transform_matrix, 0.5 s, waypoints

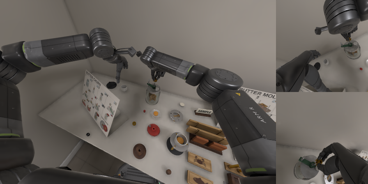R 610 -48 247, 0 1 -100, 72 -69 -1, 9, tips 15 32 124, 24 55 125, 6 57 125, -11 42 56, -22 42 51. L 498 153 342, 0 0 -100, -100 8 0, 96, tips 15 22 118, 21 -116 118, 4 -116 120, -13 -116 116, -28 -114 95. Base. Head 7 46. Camera 74 11 649, 69 9 -72, 12 -99 0
right matrix: 0.689 0.724 -0.001 0.610 0.724 -0.689 0.007 -0.048 0.004 -0.005 -1.000 0.247; gripper: 0.009; thumb: 0.015 0.032 0.124; index: 0.024 0.055 0.125; middle: 0.006 0.057 0.125; ring: -0.011 0.042 0.056; little: -0.022 0.042 0.051
left matrix: -0.077 -0.997 0.004 0.498 -0.997 0.077 0.002 0.153 -0.002 -0.004 -1.000 0.342; gripper: 0.096; thumb: 0.015 0.022 0.118; index: 0.021 -0.116 0.118; middle: 0.004 -0.116 0.120; ring: -0.013 -0.116 0.116; little: -0.028 -0.114 0.095
base: 0.000 0.000 0.000
head: 0.124 0.799

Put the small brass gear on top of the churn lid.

right matrix: 0.690 0.724 0.007 0.610 0.724 -0.690 -0.002 -0.047 0.003 0.007 -1.000 0.233; gripper: 0.000; thumb: 0.016 0.045 0.120; index: 0.023 0.050 0.123; middle: 0.006 0.050 0.122; ring: -0.011 0.043 0.055; little: -0.022 0.041 0.051
left matrix: -0.077 -0.997 0.004 0.498 -0.997 0.077 0.002 0.153 -0.003 -0.004 -1.000 0.342; index: 0.022 -0.116 0.118; ring: -0.013 -0.117 0.116
head: 0.124 0.796
